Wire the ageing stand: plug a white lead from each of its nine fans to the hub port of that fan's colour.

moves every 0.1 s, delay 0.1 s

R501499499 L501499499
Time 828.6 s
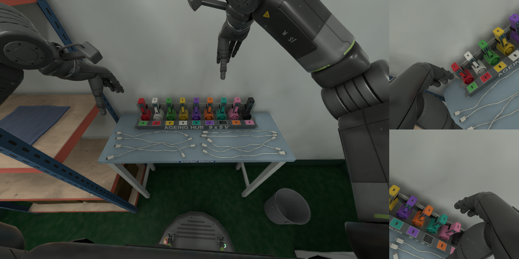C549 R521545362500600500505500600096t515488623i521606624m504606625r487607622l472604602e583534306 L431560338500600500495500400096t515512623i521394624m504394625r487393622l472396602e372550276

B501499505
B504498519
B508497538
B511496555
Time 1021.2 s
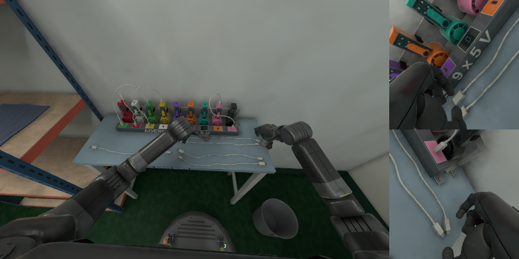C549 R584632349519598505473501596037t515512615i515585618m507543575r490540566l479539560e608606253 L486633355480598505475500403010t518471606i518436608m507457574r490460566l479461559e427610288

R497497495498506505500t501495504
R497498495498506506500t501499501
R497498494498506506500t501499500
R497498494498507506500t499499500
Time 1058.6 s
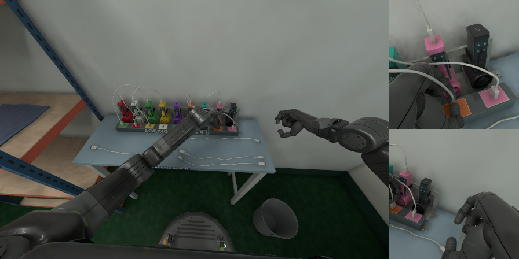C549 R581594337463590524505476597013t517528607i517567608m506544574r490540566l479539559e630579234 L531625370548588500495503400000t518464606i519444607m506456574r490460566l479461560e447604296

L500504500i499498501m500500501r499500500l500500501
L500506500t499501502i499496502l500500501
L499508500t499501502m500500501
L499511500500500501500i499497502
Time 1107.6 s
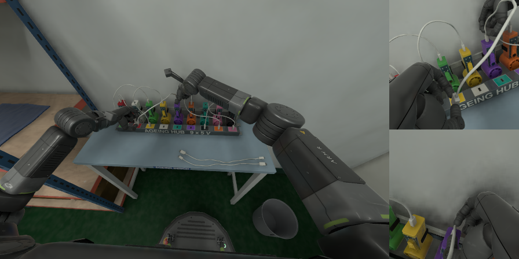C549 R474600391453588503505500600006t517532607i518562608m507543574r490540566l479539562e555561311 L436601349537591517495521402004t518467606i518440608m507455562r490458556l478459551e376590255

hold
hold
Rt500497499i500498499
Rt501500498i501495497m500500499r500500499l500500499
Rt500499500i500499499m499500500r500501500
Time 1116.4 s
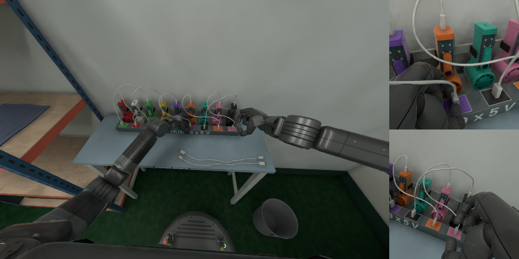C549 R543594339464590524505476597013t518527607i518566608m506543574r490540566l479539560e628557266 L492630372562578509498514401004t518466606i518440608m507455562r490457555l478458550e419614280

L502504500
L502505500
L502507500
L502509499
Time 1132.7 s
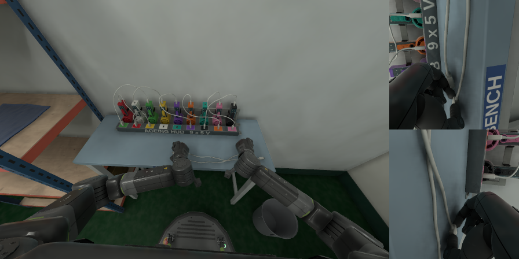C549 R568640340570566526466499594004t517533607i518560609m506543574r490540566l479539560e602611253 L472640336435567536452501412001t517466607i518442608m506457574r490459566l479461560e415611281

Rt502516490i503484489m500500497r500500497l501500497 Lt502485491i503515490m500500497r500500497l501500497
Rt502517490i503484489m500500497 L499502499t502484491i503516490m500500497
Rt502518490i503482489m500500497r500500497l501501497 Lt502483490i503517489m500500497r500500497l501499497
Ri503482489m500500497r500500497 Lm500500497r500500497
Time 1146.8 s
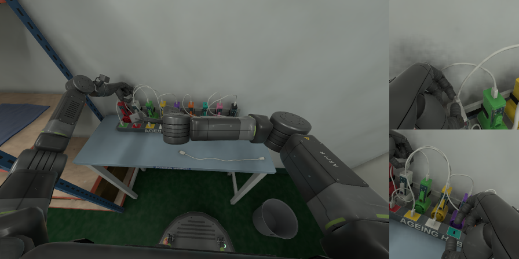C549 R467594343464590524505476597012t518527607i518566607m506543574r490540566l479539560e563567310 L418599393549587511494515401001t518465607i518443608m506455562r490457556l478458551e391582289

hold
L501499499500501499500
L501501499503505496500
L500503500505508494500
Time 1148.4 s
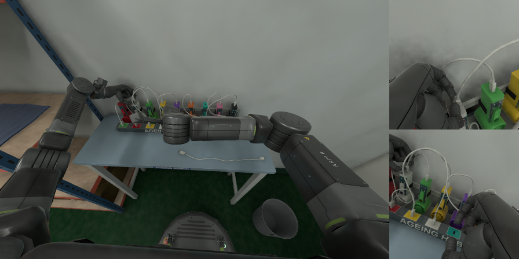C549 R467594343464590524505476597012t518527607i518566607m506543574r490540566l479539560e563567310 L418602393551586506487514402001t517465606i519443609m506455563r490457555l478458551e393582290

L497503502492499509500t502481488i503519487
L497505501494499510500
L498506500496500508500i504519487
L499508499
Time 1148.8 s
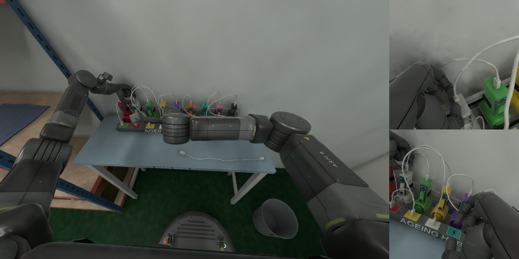C549 R467594343464590524505476597012t518527607i518566607m506543574r490540566l479539560e562567310 L416603394541591498487504401001t518464606i519443608m506455563r490457555l478458551e394578295

L500507499499500501500
hold
hold
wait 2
L503505498
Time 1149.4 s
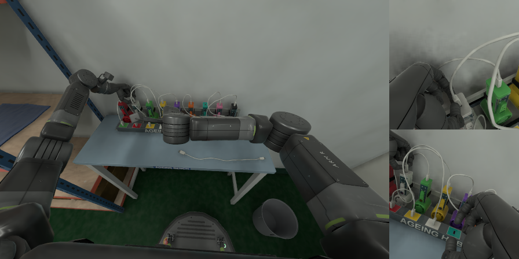C549 R467594343464590524505476597012t518527607i518566607m506543574r490540566l479539560e562567310 L416603394540592497487503401001t518464606i519443608m506455563r490457555l478458551e395577296

L504504498
L504506498
L504507498
L503508498
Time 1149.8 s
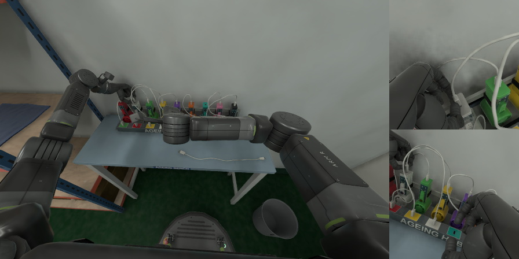C549 R467594343464590524505476597012t518527607i518566607m506543574r490540566l479539560e563567310 L417603394540592498487503401001t518464606i518443608m506455563r490457555l478458551e395577296

hold
L503508498
hold
hold
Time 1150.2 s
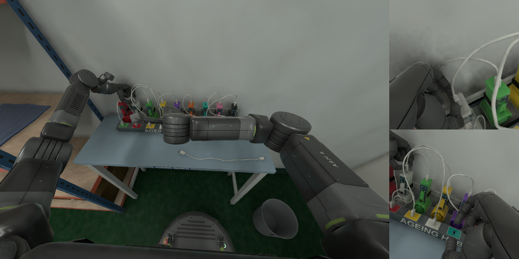C549 R467594343464590524505476597012t518527607i518566607m506543574r490540566l479539560e563567310 L416603394540592498487503401001t518465606i518443608m506455563r490457555l478458551e395577296

L502504498499500500500t502483490i504517489m500501501r500501501l500500501
L501500499t501491495i502508494m500501505r500502504l500500503
L501499499t500500499i500499499m500500506r500502507l501502506
L501499499500500500500t500504501i500495500m500502507l501502507
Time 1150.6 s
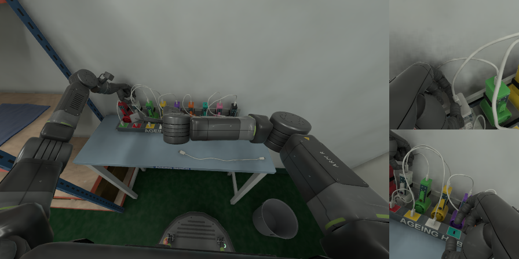C549 R467594343464590524505476597012t518527607i518566607m506543574r490540566l479539560e563567310 L416603394540592497487503401000t518465606i518443608m506456564r490458557l478458552e395577295

Li499494500m500501507l501502506
Lt499504501i499495500m500502504r500500502l500501505
L502494498499498498500i499498500m500499503r500500502l500500504
L503490498498495496500t500500499m500499502r500500502l500500503
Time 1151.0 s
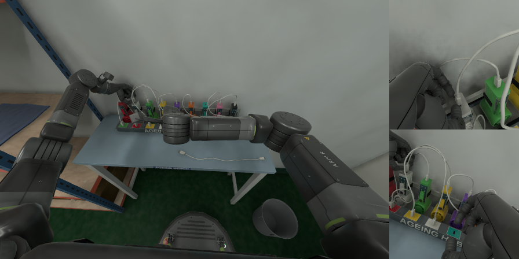C549 R467594343464590524505476597012t518527607i518566607m506543574r490540566l479539560e563567310 L416603393540592497487503401006t518468607i518438608m506457573r490459563l479461559e395577295

L504488498497494494500t500499500i500501500
L504489498497495495500i500501500r500501501
L503492499499497497500r500501501
L501495499500498499500l501500499
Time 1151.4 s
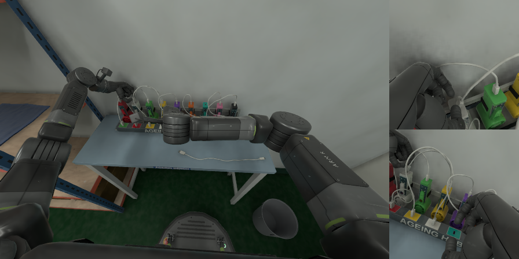C549 R467594342464590524505476597012t518527607i518566607m506543574r490540566l479539560e563567310 L418600393546589497494500400007t517468606i518438608m506456574r490459565l479461562e394577295

hold
Lt500498500i500503500
L501499499t500496500i501505500l500500499
Lt500496500l500500499
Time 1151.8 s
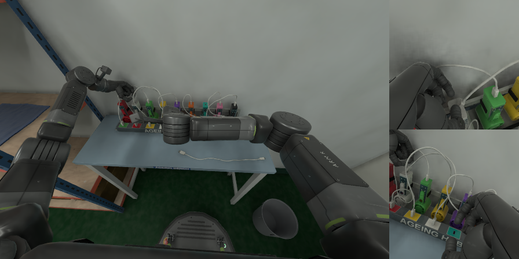C549 R467594342464590524505476597012t518527607i518566607m506543574r490540566l479539560e563567310 L418599393547588498496500400006t517468607i518438608m506456574r490460566l479461561e394577295

hold
Lt500500499i500502499l500500499
Lt501496497i501506497m500500497r500500498l500500498
Lt500499500i500501500m500501500r500500501l500500499
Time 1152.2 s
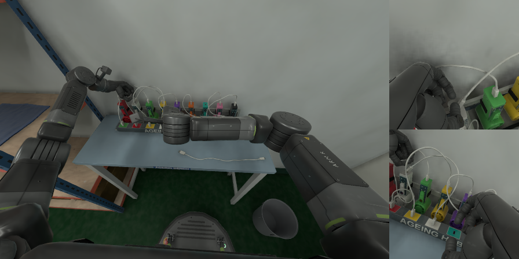C549 R467594342464590524505476597012t518527607i518566607m506543574r490540566l479539560e563567310 L418599393547588498496500400000t517464606i519443608m506456574r490460566l479461560e394577295

Lt500498499i500503499m500500499r500500499
Lt499501502i499497502m500500502r500500501l500500501
L501501498t500501501
L502503498
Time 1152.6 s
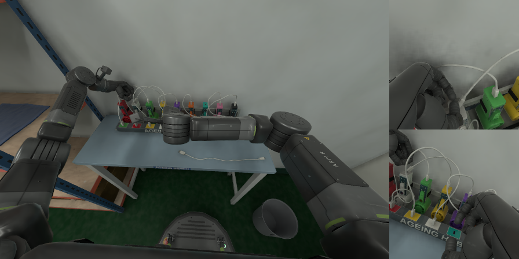C549 R467594342464590524505476597012t518527607i518566607m506543574r490540566l479539560e563567310 L418599393547588498496500400000t518462605i519445607m506457573r490460565l479461559e394577295

L502506498
L502507499
L501508499
L501507499l501500500
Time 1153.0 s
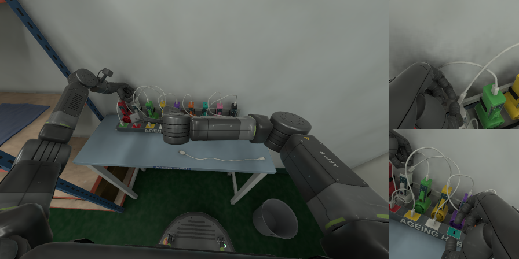C549 R467594343464590524505476597012t518527607i518566607m506543574r490540566l479539560e563567310 L418601393547588498496500400000t518463606i518443608m506456575r490460566l479461560e394578294

L501505499
hold
hold
L501498499t500503500i500497500
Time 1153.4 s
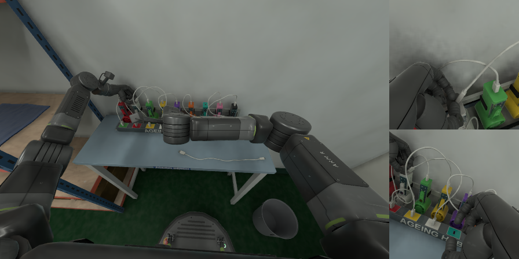C549 R467594343464590524505476597012t518527607i518566607m506543574r490540566l479539560e563567310 L418604393547588498496500400000t518463607i518443608m506456575r490460566l479461560e395579294

L501491498t500506501i499494500
L500485499t500502500i500497500
L496483499500500506500t500504500i499496500
L492486500501500512500
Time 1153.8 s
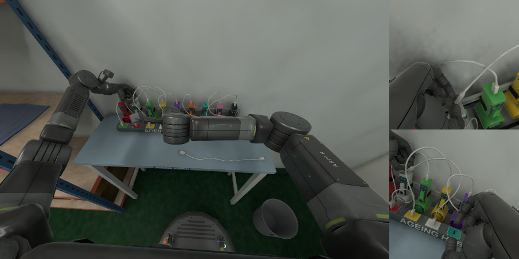C549 R467594343464590524505476597012t518527607i518566607m506543574r490540566l479539560e563567310 L418601393547588498496500400005t518467607i518439608m506456575r490460566l479461560e394578294

L491488500501500516500
L491490500501500515500
L495493499500500510500
hold
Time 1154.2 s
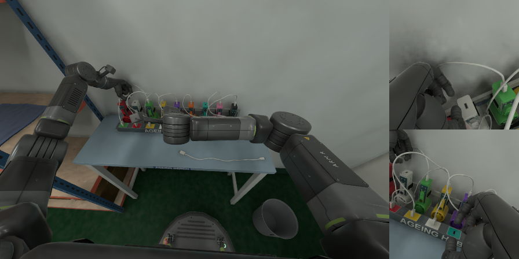C549 R467594342464590524505476597012t518527607i518566607m506543574r490540566l479539560e563567310 L414597393530595498496500400008t518469607i518437608m506456575r490460566l479461560e393574295

hold
hold
hold
hold
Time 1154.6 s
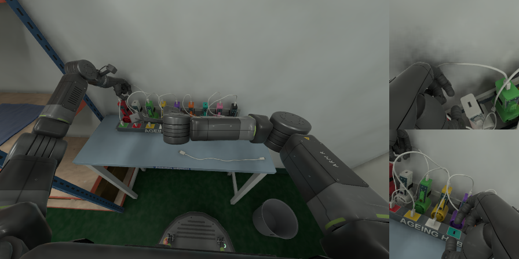C549 R467594342464590524505476597012t518527607i518566607m506543574r490540566l479539560e563567310 L413597393526596498496499400008t518469607i518437608m506456575r490460566l479461560e393573295

hold
L498495477t500502500i500499500
L495491456t500503500i500497500r500500501e466506464
L491487442t500503500
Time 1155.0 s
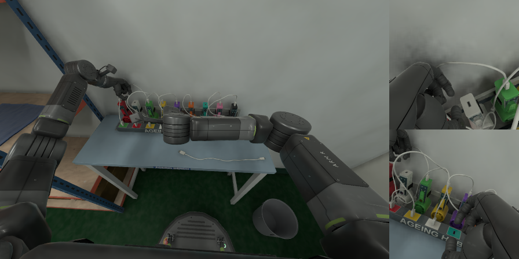C549 R467594342464590524505476597012t518527607i518566607m506543574r490540566l479539560e563567309 L413596391527596498496499400008t518470607i518437608m506456575r490460566l479461560e391574293

L491485441
L495484443
L501486447r500500499
L511489451
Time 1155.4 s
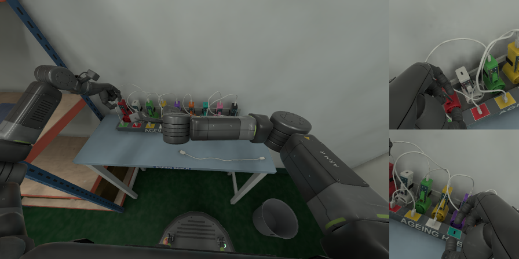C549 R467594342464590524504476597012t518527607i518566607m506543574r490540566l479539560e563567310 L410591369526597499496500400013t518472607i518434608m506456575r490460567l479461560e376573275

L520492457
L533495462
L540497468
L530498481
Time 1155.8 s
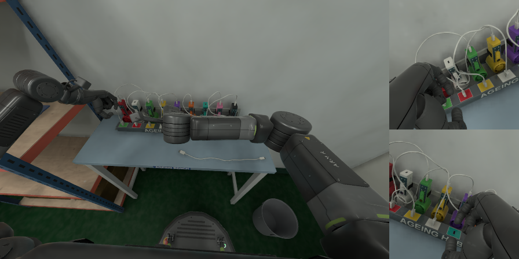C549 R467594343464590524505476597012t518527607i518566607m506543574r490540566l479539560e563567310 L417588351526597499496500400013t518472607i518434608m506456575r490460566l479461560e369568262

L514499492
hold
hold
hold
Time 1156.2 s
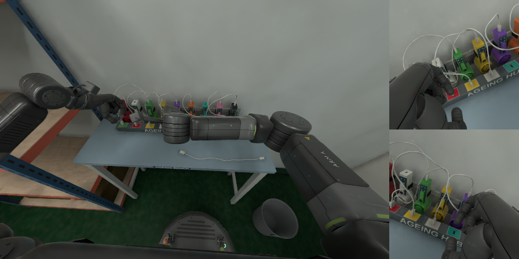C549 R467594343464590524505476597012t518527607i518566607m506543574r490540566l479539560e563567310 L424588346526596498496499400013t518472607i518434608m506456575r490460566l479461560e368568262

B500503501
B500513505
B500527510
R496499499500500500500 B500540514
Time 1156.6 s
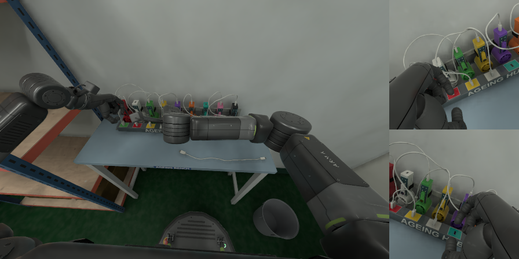C549 R467594343463590524505476597012t518527607i518566607m506543574r490540566l479539560e561567310 L424587346526597498496499400013t518472607i518434608m506456575r490460566l479461560e367568262

B499547516
B499547516
B499540514
B500528509
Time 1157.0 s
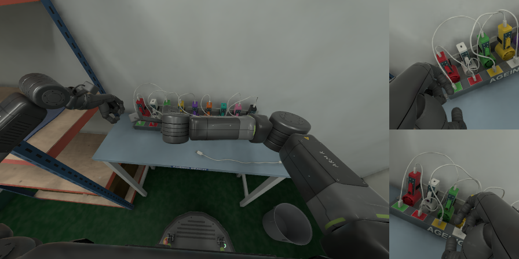C549 R467594343464590524505476597012t518527607i518566607m506543574r490540566l479539560e563567310 L424588346527596498496499400013t518472607i518434608m506456575r490460566l479461560e369568261

B500513505
hold
hold
R501499499
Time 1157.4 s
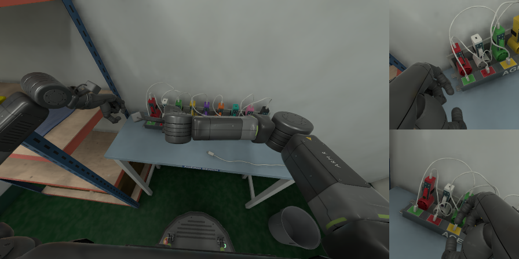C549 R469594343464590524505476597012t518527607i518566607m506543574r490540566l479539560e566567310 L425588346527596498496499400013t518472607i518434608m506456575r490460566l479461560e370568262

hold
hold
hold
hold
